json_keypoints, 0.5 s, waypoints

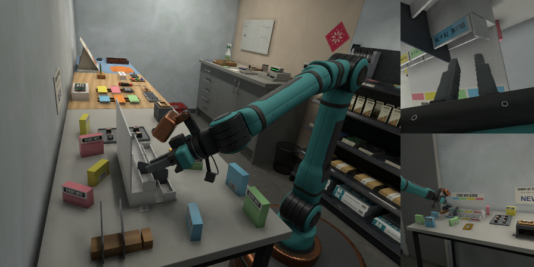R 728 95 110, 74 -38 -56, 46 89 0, 22. Base. Camera 832 675 453, -34 -86 -38, -94 32 11
{"arm": {"points": [639.4, 140.0, 177.5, 718.3, 76.2, 110.0, 737.4, 113.5, 110.2]}, "base": [0.0, 0.0, 0.000]}

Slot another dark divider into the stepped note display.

{"arm": {"points": [746.3, 318.8, 172.5, 770.0, 221.5, 103.1, 807.8, 239.6, 103.2]}}
